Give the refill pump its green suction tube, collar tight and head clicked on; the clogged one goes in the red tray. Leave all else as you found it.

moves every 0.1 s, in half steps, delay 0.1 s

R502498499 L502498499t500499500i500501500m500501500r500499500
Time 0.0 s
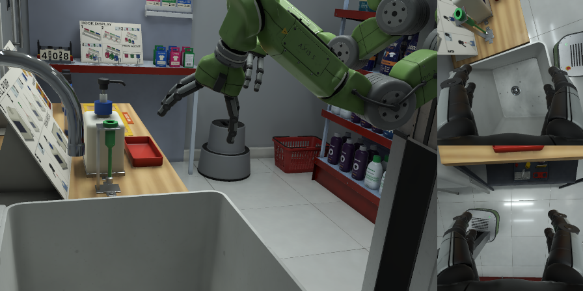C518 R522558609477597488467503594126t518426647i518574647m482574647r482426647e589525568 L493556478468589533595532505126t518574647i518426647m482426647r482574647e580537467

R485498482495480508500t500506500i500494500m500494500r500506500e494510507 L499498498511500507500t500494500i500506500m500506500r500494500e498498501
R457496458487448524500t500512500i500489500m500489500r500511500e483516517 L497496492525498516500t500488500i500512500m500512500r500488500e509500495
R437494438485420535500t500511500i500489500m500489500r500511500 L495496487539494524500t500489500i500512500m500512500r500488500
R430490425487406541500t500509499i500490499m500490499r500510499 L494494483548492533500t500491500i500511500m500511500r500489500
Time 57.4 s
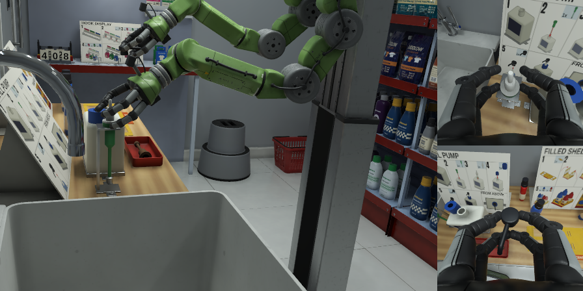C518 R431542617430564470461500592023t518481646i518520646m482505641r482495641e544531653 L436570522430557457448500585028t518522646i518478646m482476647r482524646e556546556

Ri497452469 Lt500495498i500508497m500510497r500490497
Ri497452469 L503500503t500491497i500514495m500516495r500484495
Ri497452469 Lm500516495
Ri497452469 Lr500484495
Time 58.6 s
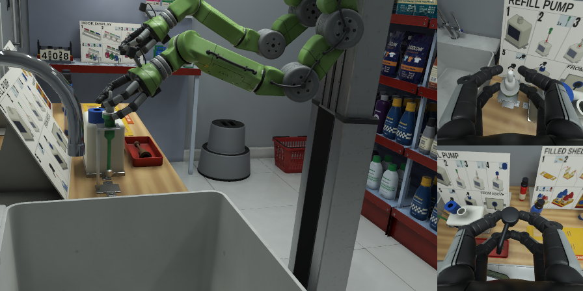C518 R430543617430564470461500592023t519481646i518520646m482505641r482495641e544531653 L436562523430557457448500585024t518520647i518480646m482476648r482524648e555545556

Ri498452469 L502412501m500509498r500491498
Ri498452469 L502396501m500510497
Ri498452469 L502388501r500490497
Ri498452469 L502386501m500511497
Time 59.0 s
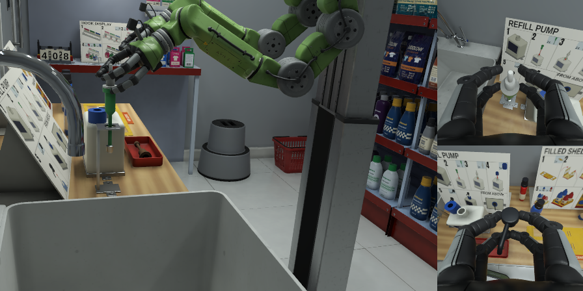C518 R430542617430564470461500592023t519481646i518520646m482505641r482495641e544531653 L436543523430557457448500586024t518520647i518480646m482477648r482523648e548540555

Ri498452469 L499398502r500489496
Ri498452469 L498424508m500511496
Ri498452469 L492454525500498500500m500512496r500488496
Ri498452469 L485476548500494500500
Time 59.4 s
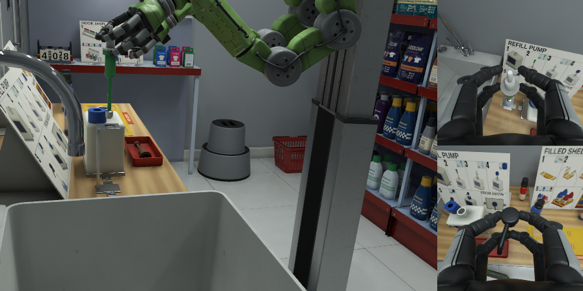C518 R430543617430564470461500592023t519481646i518520646m482505641r482495641e544531653 L436524524430557457448500585024t518520647i518480646m482477647r482523647e540534556

Ri498452469 L479492571500492500500m500513496r500487496
Ri498452469 L470498591500490500500
Ri498452469 L467500601500490500500m500514495r500486496
Ri498452469 L466500605500490500500
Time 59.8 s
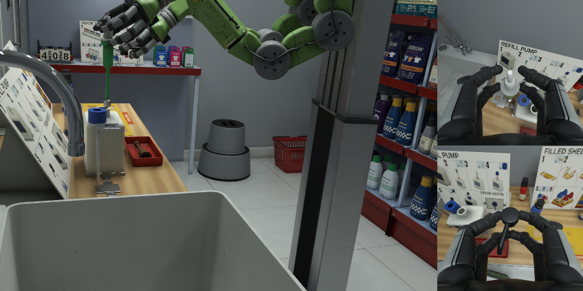C518 R431542617430564470461500592023t519481646i518520646m482505641r482495641e544531653 L430523540433557453443500582024t518520647i518480646m482477647r482523647e533531562

Ri498452469 L469502595500490500500m500515495r500485496
Ri498452469 L477506577502492501500
R504498499i498452469 L487512550502496501500m500515495r500484495
Ri498452469 L495522524m500516495
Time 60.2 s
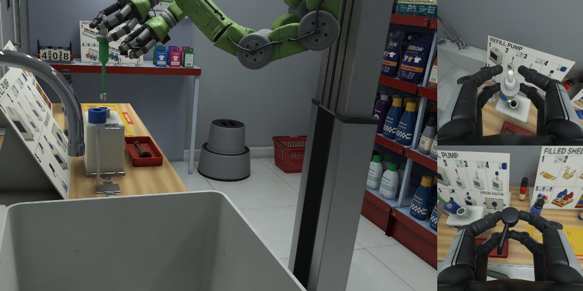C518 R430543617430564470461500592023t519481646i518520646m482505641r482495641e544531653 L424524558437557448437500578024t518520647i518480646m482477647r482523647e526528570

Ri498452469 L500522506499500502500r500483494
Ri498452469
Ri498452469 Lm500517494r500482494
Ri498452469 Lr500482494
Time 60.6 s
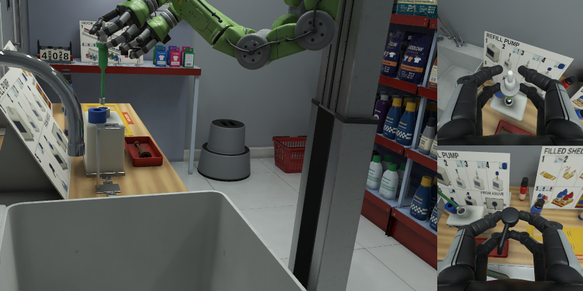C518 R431542617430564470461500592023t519481646i518520646m482505641r482495641e544531653 L423527560436557448437500577024t518520647i518480646m482477647r482523647e527529570

Ri498452469 Lm500518494r500481494
Ri498452469 L502500499
Ri498452469 L506508500m500519494
Ri498452469 L508520500r500480493
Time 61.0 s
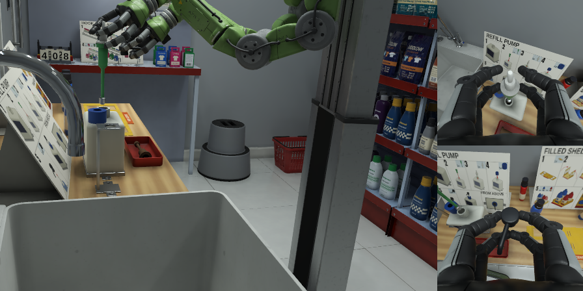C518 R431543617430564470461500592023t519481646i518520646m482505641r482495641e544531653 L423528560436557448437500577024t518520647i518480646m482477647r482523647e527529570

Ri498452469 L506534502m500519493
Ri498452469 L502546499m500520493r500479493
Ri498452469 L501558498
Ri498452469 L501570498m500521493
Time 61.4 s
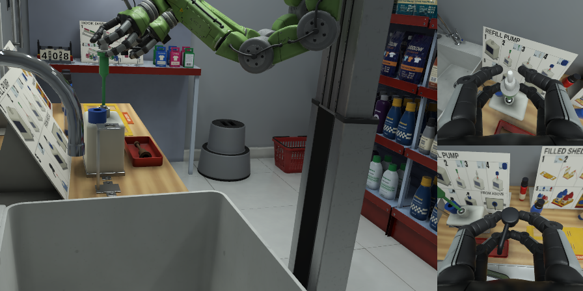C518 R431542617430564470461500592023t519481646i518520646m482505641r482495641e544531653 L424536560436557448437500577024t518520647i518480646m482477647r482523647e530533569

Ri498452469 L501580498r500478492
Ri498452469 L501580498
Ri498452469 L502568499m500522492r500477492
Ri498452469 L502554499
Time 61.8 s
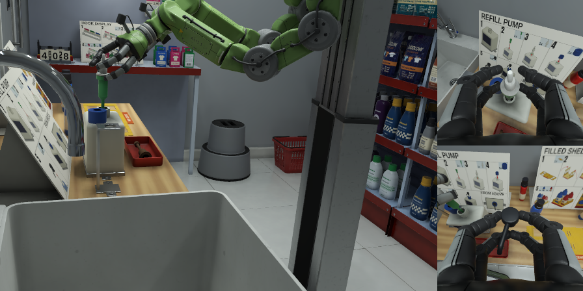C518 R431543617430564470461500592023t519481646i518520646m482505641r482495641e544531653 L423552560437557448437500577024t518520647i518480646m482477647r482522647e534538568

Ri498452469 L502548499m500523492
Ri498452469 L502546499
Ri498452469 L504542501r500476491
Ri498452469 L502538501m500524491
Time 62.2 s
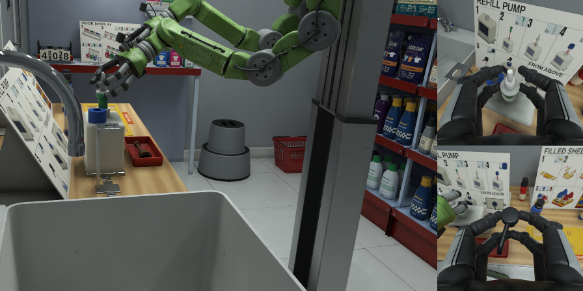C518 R431542617430564470461500592023t519481646i518520646m482505641r482495641e544531653 L423563560436557448437500577024t518520647i518480646m482477647r482522647e535540567

Ri498452469 L502530499
Ri498452469 L502518499t500505500i500495500m500520492r500480492
Ri498452469 L502508499t500510500i500490500m500514493r500486493
Ri498452469 Lt500513500i500487500m500508494r500492494
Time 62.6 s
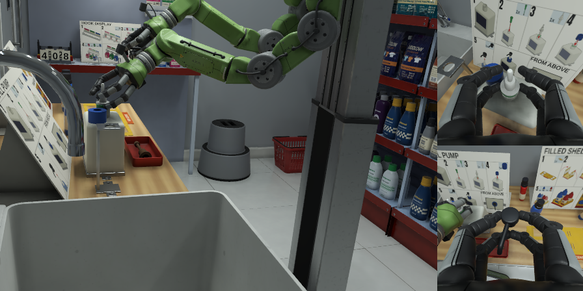C518 R431543617430564470461500592023t519481646i518520646m482505641r482495641e544531653 L423569560436557448437500577030t518523647i518477646m482477647r482522647e536541567

Ri498452469 Lt500509500m500507495r500494495
Ri498452469 Lm500505497r500496497
Ri498452469 L502498501m500503498r500497498
Ri498452469 Lm500501500r500499500
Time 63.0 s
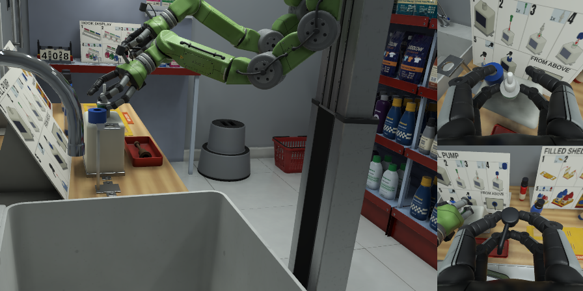C518 R431543617430564470461500592023t519481646i518520646m482505641r482495641e544531653 L423569560436557448437500578051t518534647i518466646m482477644r482524644e536541567

Ri498452469 Lm500499500r500501500
Ri498452469 Lm500497501r500503501
Ri498452470 Lm500496501r500504501
Ri498452470 Lm500494502r500506502
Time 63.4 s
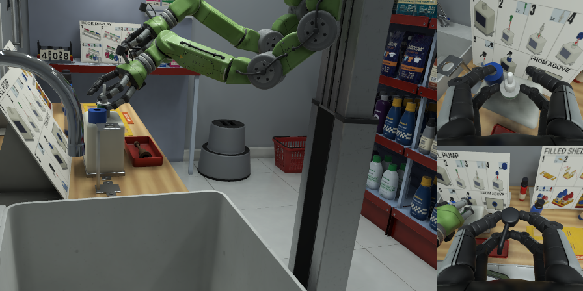C518 R431542617430564470461500592023t519481646i518520646m482505641r482495641e544531653 L423569560436557448437500578052t518534647i518466646m482474644r482526644e536541567

Ri498452469 Lm500493502r500507502
Ri498452469
Ri498452469 L506496502m500496501
Ri498452469 L514486508r500502500
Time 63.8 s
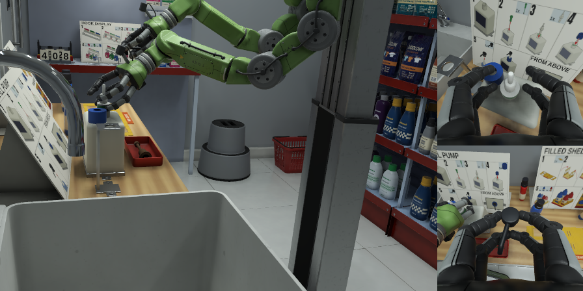C518 R431543617430564470461500592023t519481646i518520646m482505641r482495641e544531653 L423569560436557448437500577052t518534647i518466646m482468646r482533646e536541567

Ri498452469 L524474516501500498500m500499500
Ri498452469 L533466521503498497500
Ri498452469 L533458521508492494500
Ri498452469 L529452509517482484500
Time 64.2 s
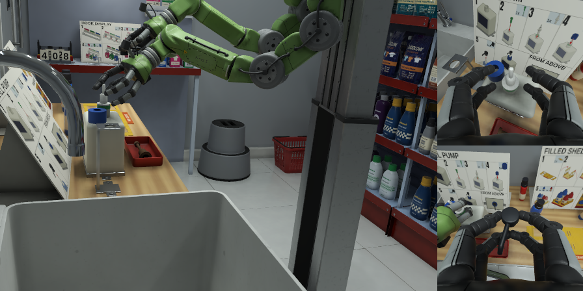C518 R431542617430564470461500592023t519481646i518520646m482505641r482495641e544531653 L428564563438559449436499577052t518534647i518466646m482466647r482534646e538540568

Ri498452469 L520446496527472475500
Ri499452469 L512446483536464469500
Ri499452469 L502452473541460467500
Ri499452469 L493462469545458468500
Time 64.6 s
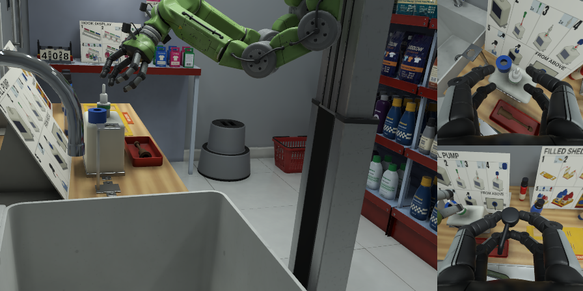C518 R431542617430564470461500592023t519481646i518520646m482505641r482495641e544531653 L433554562460578452421497562052t518534647i518466646m482466647r482534646e524529569

Ri499452469 L484472462548456473500
Ri499452469 L477486458548454479500
Ri499452469 L472498454547456483500
Ri499452469 L470506455544458484500
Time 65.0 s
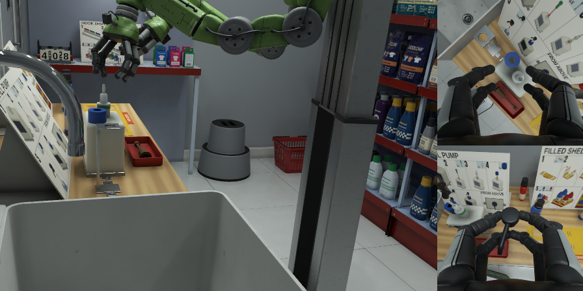C518 R431543617430564470461500592023t519481646i518520646m482505641r482495641e544531653 L429550555488596475405497532052t518534647i518466646m482466647r482534646e507515562

Ri499452469 L472514460540462487500
Ri499452469 L482528471530474492500
Ri499452469 L491540483518484497500
Ri499452469 L498542493
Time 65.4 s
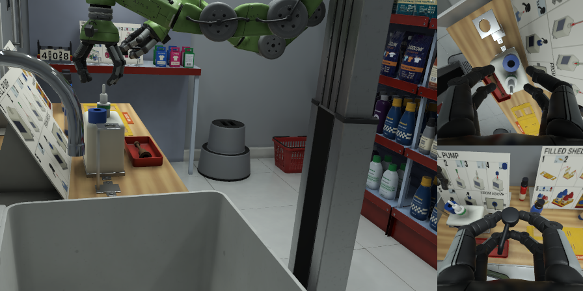C518 R430543617430564470461500592023t519481646i518520646m482505641r482495641e545531653 L424555548500600498400501508052t518534647i518466646m482466647r482534646e499512553

Ri499452469 L502532499501498502500
Ri499452469 L504518501
Ri499452469
Ri499452469
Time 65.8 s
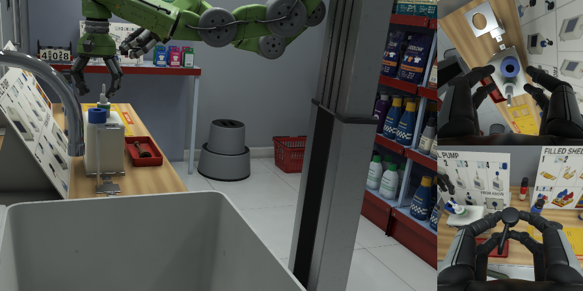C518 R431542617430564470461500592023t519481646i518520646m482505641r482495641e545531653 L424561548500600500400500506052t518534647i518466646m482466647r482534646e499514553

Ri499452469
Ri499452469 L502504499m500501500
L504522499t500493499i500509499m500510499r500491499
L504540501t500497500i500503500m500502500r500497500
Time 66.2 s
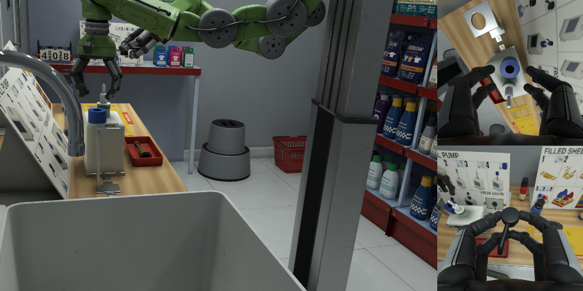C518 R431543617430564470461500592023t519481646i518520646m482505641r482495641e545531653 L424563548500600500400500506049t518533646i518467646m482468647r482533646e500515553

L502550501t500492499i500511498m500511498r500489498
L502550501t500500501i500499501m500500501r500501501
L502544499t500496501i500503501m500504501r500497501
L502532501t500496500i500503501m500503501r500497501
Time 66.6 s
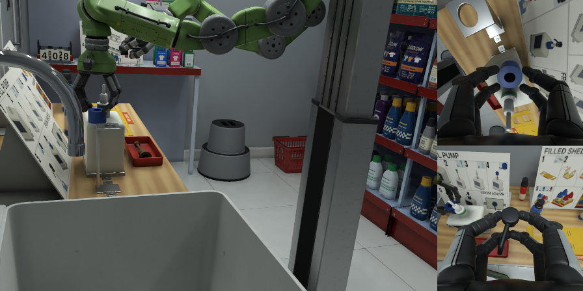C518 R431543617430564470461500592023t519481646i518520646m482505641r482495641e545531653 L424574548500600500400500507039t518528647i518472646m482473647r482528646e500519553

L502514501t500494500m500505500
Lt500498500m500503500
Lt500490497i500514496m500515495r500486496
Lt500482493i500525490m500525489r500476490
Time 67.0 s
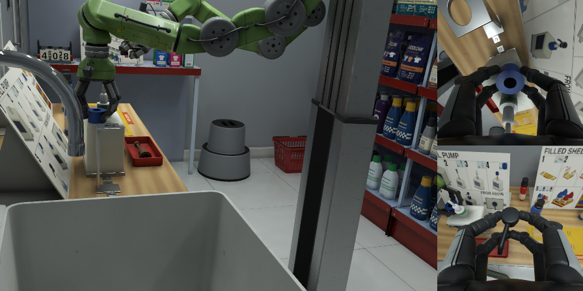C518 R431542617430564470461500592023t519481646i518520646m482505641r482495641e545531653 L424576548500600500400500507031t518524647i518476646m482477647r482523646e501520553

Lt500482493m500525489r500476490
Lt500487496i500517494m500517494r500483494
L504484499t500489496i500515495m500515495r500486495
L504464499
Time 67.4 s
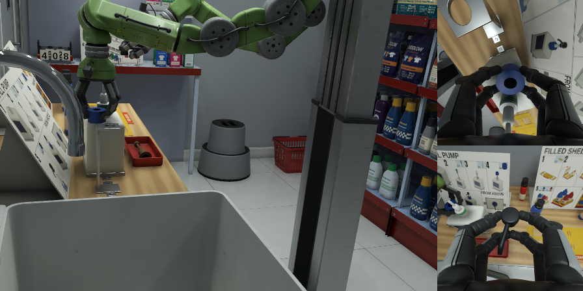C518 R431543617430564470461500592023t519481646i518520646m482505641r482495641e545531653 L424575548500600500400500506029t519523646i518477646m482479646r482522646e501520553

L502454501500496500500i500514495
L502456501500488500500i500515495
L502454501500460500500
L502452499500428500500
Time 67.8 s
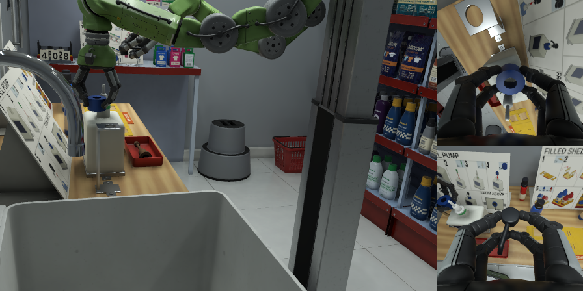C518 R431542617430564470461500592023t519481646i518520646m482505641r482495641e545531653 L424566548500600500400500493029t519523646i518477646m482479646r482522646e500517553

L502446501500404500500t499487496i500518494m500518494r500482494
L504446501501392498500t499485495i500520493m500520493r500480493
L503448505501388498500t499483494i500523491m500523491r500477491
L502456507501386498500
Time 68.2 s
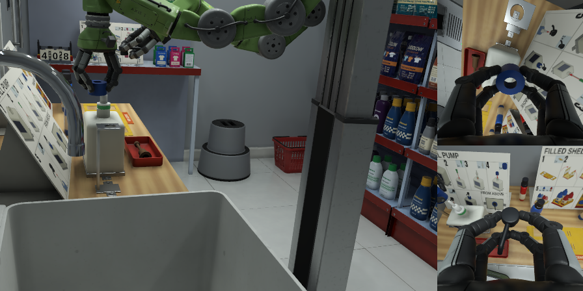C518 R431542617430564470461500592023t519481646i518520646m482505641r482495641e545531653 L424555548500600500433500426029t519522646i518477646m482479646r482522646e498514553

Re498502499 L504468514500386500500t500484494m500522491r500478492e492482506
L505476518500386500500i500522492r500479492
L505484525500388500500
L504492528500388500500
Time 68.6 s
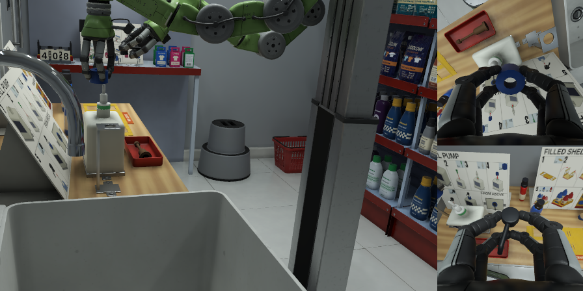C518 R431542617430564470461500592023t519481646i518520646m482505641r482495641e545531653 L424549552500600500510500401029t519522646i518477646m482479646r482522646e497512555

L504496528500388500500
L506500529502388501500
L506504529502386501500
L505512525502386499500
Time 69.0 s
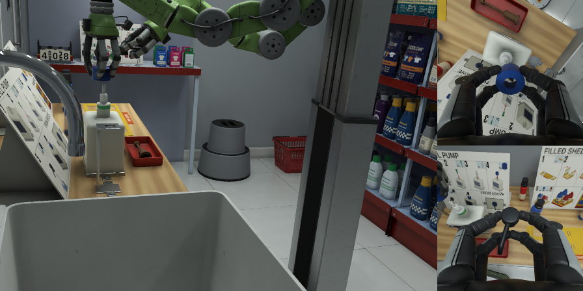C518 R431543617430564470461500592023t519481646i518520646m482505641r482495641e544531653 L424550558500600500580500441029t519522646i518477646m482479646r482522646e497515557

L505522518500392500500
L505534512500398500500
L505540506500412500500i501522492m501521492r501479492
L504538501500430500500
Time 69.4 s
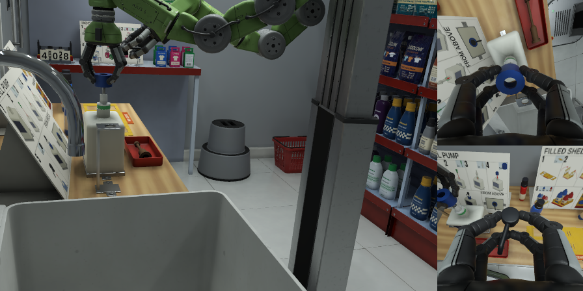C518 R431542617430564470461500592023t519481646i518520646m482505641r482495641e544531653 L424557561501600500599499511029t519522646i518477646m482479646r482522646e497520559

L504536501499458502500
L504532501501482502500
L504522499t499485495i501521493m501520493r501480493
Lt499490497i501515496m501514496r501486496
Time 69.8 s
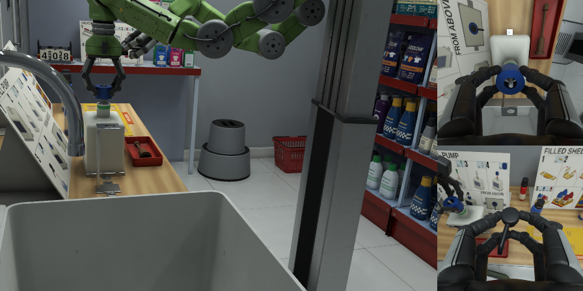C518 R431542617430564470461500592023t519481646i518520646m482505641r482495641e545531653 L424564561500600500595500530029t519522646i518477646m482479646r482522646e499522559

Li501515496m501514496r501486496
Li501515495m501514495r501487495
Li501515495m501514495r501487496
hold
Li501514495m501514495r501487496
L504496499
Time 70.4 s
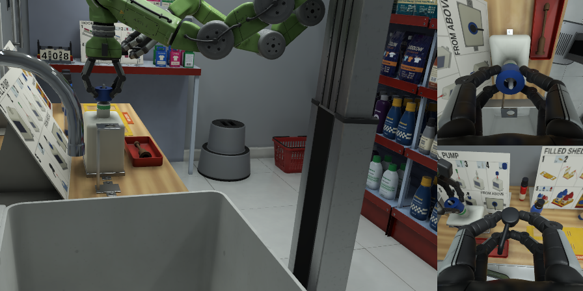C518 R431543617430564470461500592023t519481646i518520646m482505641r482495641e544531653 L424564561500600500596500530029t519523646i518477646m482478646r482522646e499522559

hold
hold
hold
L502502499
L504506499i501515495m501514495r501486495
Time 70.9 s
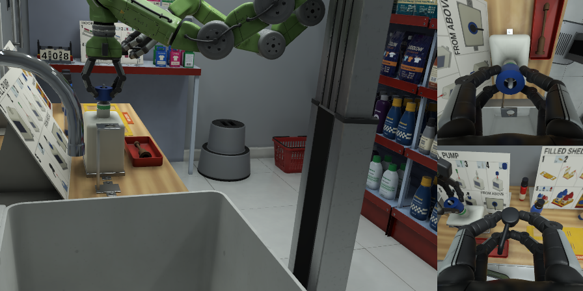C518 R431542617430564470461500592023t519481646i518520646m482505641r482495641e544531653 L425564561500600500596500530029t519523646i518477646m482478646r482522646e499523559

L504508499i501515495m501514495r501486495
L504508499i501515495m501514495r501487495
L502506499i501515495m501514495r501487496
L502506501i501515495m501514495r501487496
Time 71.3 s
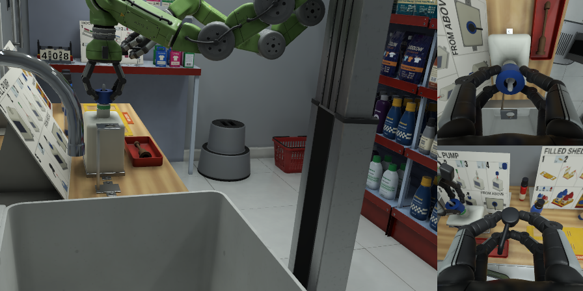C518 R431542617430564470461500592023t519481646i518520646m482505641r482495641e544531653 L425566561500600500596500530029t519523646i518477646m482478646r482522646e500523559

L502504501i501515495m501515495r501486496
Lt499489496i501515495m501515496r501486496
L504502499i501515495m501515496r501486496
L504504499i501515495m501515495r501486495
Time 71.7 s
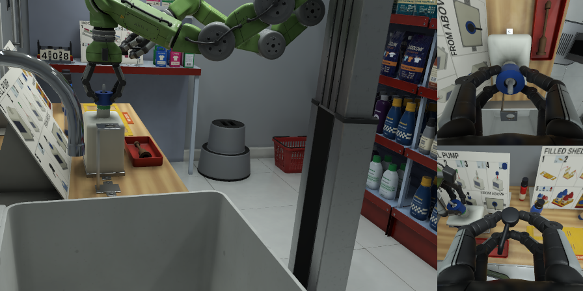C518 R431543617430564470461500592023t519481646i518520646m482505641r482495641e544531653 L425567561500600500596500530029t518523646i518477646m482478646r482522646e500524559

L502506499i501515495m501515495r501486496
L501506498i501515495m501515495r501486496
L501508498i501515495m501515495r501487496
L502508499i501515495m501515495r501486496
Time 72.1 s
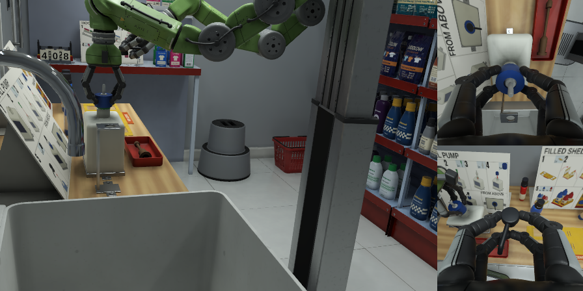C518 R431542617430564470461500592023t519481646i518520646m482505641r482495641e544531653 L424569561500600500596500530029t518523646i518477646m482478646r482522646e500524559

L504508499i501515495m501515495r501486495
L504510499i501515495m501515495r501487495
Li501515495m501515495r501487496
L502502501i501515495m501515495r501487496
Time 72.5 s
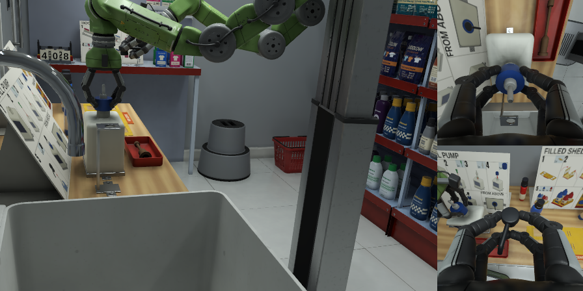C518 R431542617430564470461500592023t519481646i518520646m482505641r482495641e545531653 L425571561500600500596500530029t518523646i518477646m482478646r482522646e500524558

Lt500488496i501516494m501516494r501485495
Lt500487496i501517494m501517494r501484495
Lt500488496i501515495m501515495r501486496
L504500499500512500500i501515495m501515495r501486495
L504500499500530500500t500487495i501518494m501517494r501483494
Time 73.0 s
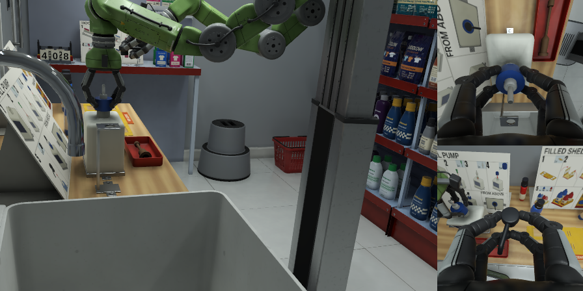C518 R431542617430564470461500592023t519481646i518520646m482505641r482495641e544531653 L425571561500600500596500529029t519523646i518477646m482479646r482522646e500524558

L502500499500560500500t499489496i501515495m501515495r501486495
L504500501500592500500t499487496i501518494m501518494r501483495
L504500501500610500500t499485495i501521492m501521492r501480493
L504500501500614500500t500482493i501525490m501524490r501477491
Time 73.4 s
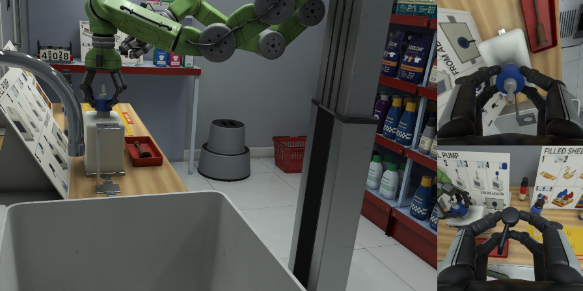C518 R431543617430564470461500592023t519481646i518520646m482505641r482495641e544531653 L425571561500600500597500477029t518522646i518477646m482478646r482522646e500524559

L504500501500616500500i501524490m501524490r501477491
L504500501499616502500t499483494i501524491m501523491r501478492
L504500499499616502500t499484494i501523491m501523491r501478492
L504500499498616499500i501523491m501523491r501479492
